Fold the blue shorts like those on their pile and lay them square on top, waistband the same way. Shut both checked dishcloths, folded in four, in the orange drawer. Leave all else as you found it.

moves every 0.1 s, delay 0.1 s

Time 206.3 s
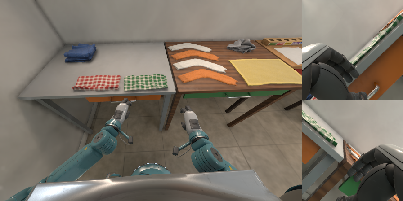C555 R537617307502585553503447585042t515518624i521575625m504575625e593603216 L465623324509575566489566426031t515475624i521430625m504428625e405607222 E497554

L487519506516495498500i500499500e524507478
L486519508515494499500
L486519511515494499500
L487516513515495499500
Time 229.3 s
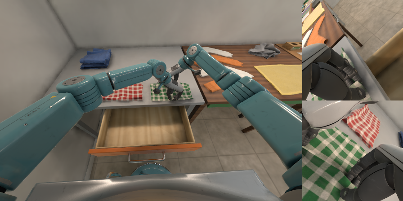C555 R526616364500600500400500495008t515534624i521558625m504555625e573566303 L528616337500600500400500495006t515467625i522445626m504445625e445561300 E497554

Rt500506500i500496500m500495500 Lt500493499i500506499m500505500
Rt500506500i500496500m500495500 Lt501492499i499506499m500505500
Rt500502500i500495500m500494500 Lt501491497i499505498m500502499
R501503501t500502499i500494500m500498499 Lt503475491i498515494m500507496
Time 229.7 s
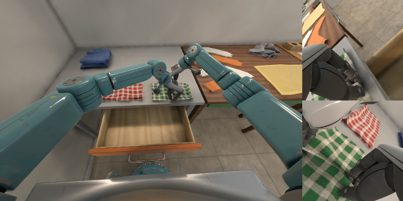C555 R526616364500600500400500495003t515535626i521555626m504551626e573566303 L529616338500600500400500495001t514465626i522449626m504448626e445561300 E497554

Ri500494499 Lt505462481i497524488m501513493
Ri500493498 Lt506459478i496527486m501514492
Rt502520494i499490496m501493497 Li495525486
Rt504533486i498482491m501488494
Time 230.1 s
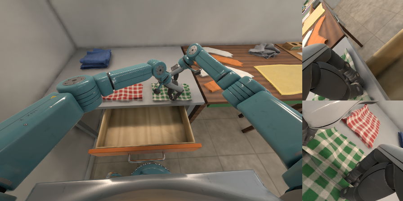C555 R526616365500600500400500495003t515533625i521551626m504551626e573566303 L529616337500600500400500495000t513461624i522451625m503450625e445561300 E497554

Rt505543478i497476486m502484492 Li496526486
hold
Rm503488493
Lm502513493
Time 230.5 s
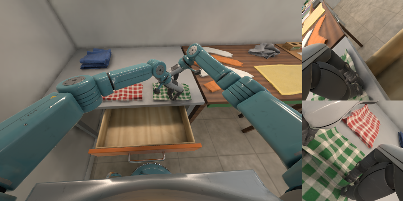C555 R526616365500600500400500495000t516537625i521551625m503548625e573566303 L529616338500600500400500495000t512461624i522451625m503450625e445561300 E497554

Rt505540479
L499503500
hold
hold
Rm501486492
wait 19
R501501500 L499501500
R501498500 L499498500
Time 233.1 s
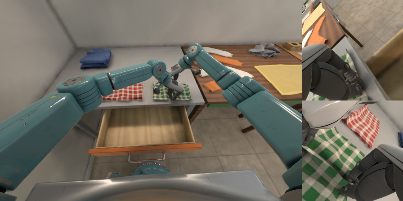C555 R526616365500600500400500495000t516537625i521552626m504549626e573566303 L528616337500600500400500495000t512461624i522452625m504450625e445561300 E497554

R501494500 L499494500
R500490500 L500491500
R500487500 L500488500
R500486500 L500486500
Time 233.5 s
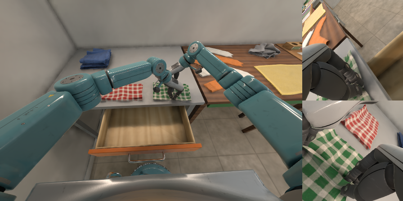C555 R526613364500600500400500495000t516537625i522552626m504549626e574565303 L528613337500600500400500495000t512461624i522452625m504450625e444560300 E497554

R500485500 L500485500
R500485500 L500485500
R500486500 L500486500
R500488500 L500488500
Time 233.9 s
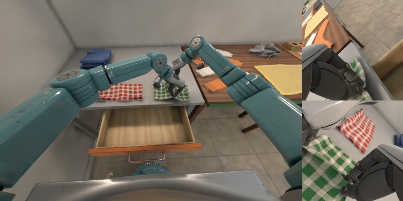C555 R526606364500600500400500495000t516537625i522552626m504549626e575562304 L528606337500600500400500495000t512461624i522452625m504450625e444556301 E497554

L500493500
R500498500
hold
hold
R500497500 L500496500e499494501
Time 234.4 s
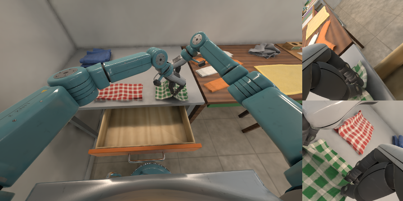C555 R526604364500600500400500495000t516537625i522552626m504549626e575562304 L528604337500600500400500495000t512461624i522452625m504450625e443555301 E497554

R500492501 L500492501e499489502
R500487501 L500488501e499485503
R500485501 L500485501e499487502
R501481500 L500480500e499488502
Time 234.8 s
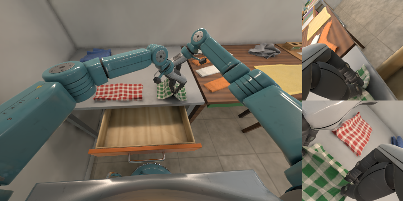C555 R526601365500600500400500495000t516537625i522552626m504549626e575560304 L528601338500600500400500495000t512461624i522452625m504450625e443551302 E497554

R501478499 L500477499e498487502
R501475497 L501475497e498486502
R501474495 L501475494e497486501
R502475491 L501475491e496486501
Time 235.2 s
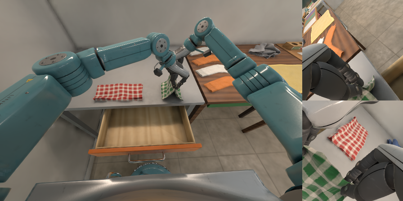C555 R526591364500600500400500495000t516537625i522552626m504549626e577557305 L528591337500600500400500495000t512461624i522452625m504450625e442546303 E497554

R502476488 L502476488e495487501
R503480484 L502479484e494488501
R503482481 L502482481e493489500
R503487477 L503487477e493491500
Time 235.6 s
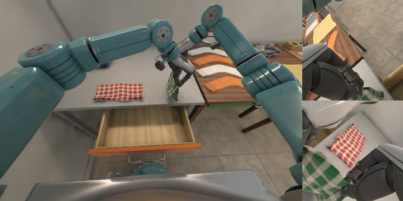C555 R527580357500600500400500496000t516537625i522552626m504549626e584555303 L529580330500600500400500495000t512461624i522452625m504450625e440539303 E497554

R504492474 L503492474e493493500
R504497473 L503497473e493495500
R504500473 L503499473e494496500
R504502473 L503502473e495497500
